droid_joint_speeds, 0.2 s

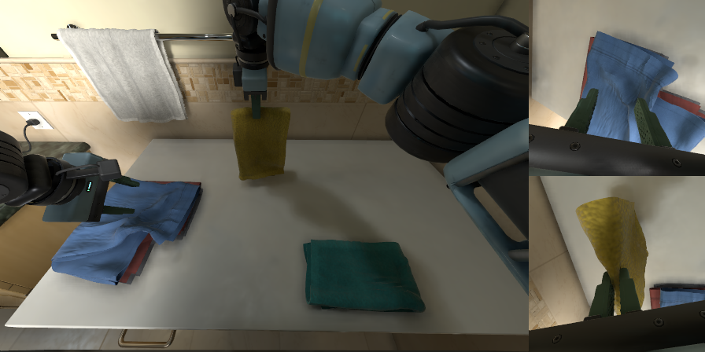R joints 138 -5 -91 44 -86 92 -43, 651 21 1049, 24 1 -97, -97 -3 -24, 9. L joints 87 72 -43 137 71 -88 -32, 451 300 947, 48 -8 -88, -88 0 -48, 49. Torso joints 356. Base. Head 0 46. Camera 212 0 1259, 70 0 -72, 0 -100 0

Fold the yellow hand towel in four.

[0.00, -0.05, 0.00, -0.10, 0.00, 0.01, 0.03, 0.96, 0.00, 0.01, 0.00, 0.00, 0.00, 0.00, 0.00, 0.55, 0.000, 0.000, 0.000, 0.00, 0.00, 0.00]
